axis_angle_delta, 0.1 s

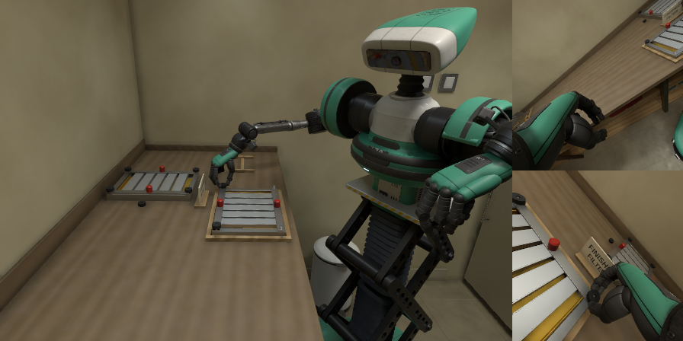R 353 -483 51, 1 0 -100, 99 -16 1, 19, tips 14 28 124, 24 62 126, 7 61 125, -10 41 57, -21 41 52. L 327 310 284, -1 0 -100, -88 48 1, 16, tips 15 -31 125, 23 -61 126, 7 -62 126, -10 -40 66, -21 -39 59. Base. Camera 844 552 573, -49 -79 -38, -86 52 3

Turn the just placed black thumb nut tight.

right position: 0.0 0.0 0.1; rotation: -0.04 -0.07 -1.00 5.5; gripper: 0.4; thumb: 0.3 2.6 -0.9; index: -0.3 -1.7 -0.6; middle: -0.1 -1.3 -0.6; ring: 0.0 0.2 -0.1; little: 0.0 0.1 -0.1
left position: 0.0 0.0 0.0; gripper: 1.6; thumb: 0.0 0.0 0.0; middle: 0.0 0.0 0.0; ring: 0.0 0.0 0.0; little: 0.0 0.0 -0.1
base: 0.0 0.0 0.0
